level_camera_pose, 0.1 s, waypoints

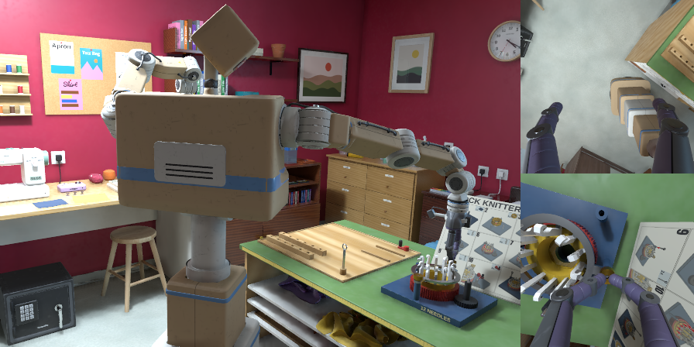R 610 489 1262, 0 100 0, 65 -1 76, 3, tips 0 -10 145, 0 10 146. L -282 217 1664, 0 100 0, 96 0 -27, 126, tips 0 75 146, 0 -74 147. Base. Camera 1380, 0 19 98, 100 -2 0
R652622565500600500565499576003t500500500i500500500 L429554666500600500596500473126t500500500i500500500 B500500500

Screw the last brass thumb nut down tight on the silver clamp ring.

R652623565500600500600500490006t500498501i500500501
